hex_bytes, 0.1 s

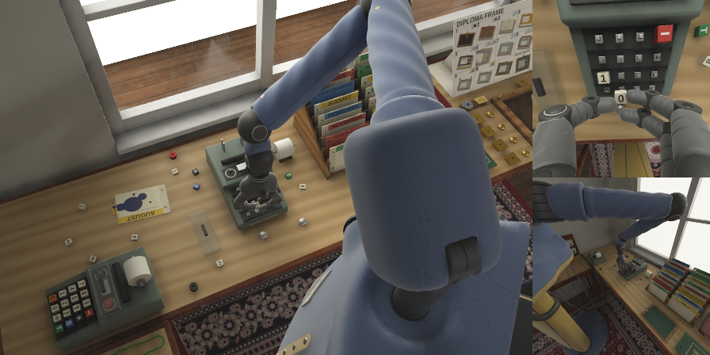R 16 1267 709, 0 100 0, 95 0 31, 7, tips 0 -18 159, 15 15 160, -15 8 158. Base. Camera 1357, 3 84 54, 100 -3 0

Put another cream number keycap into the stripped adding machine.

80480283C800800800FFF800800800800800800800800800800800800
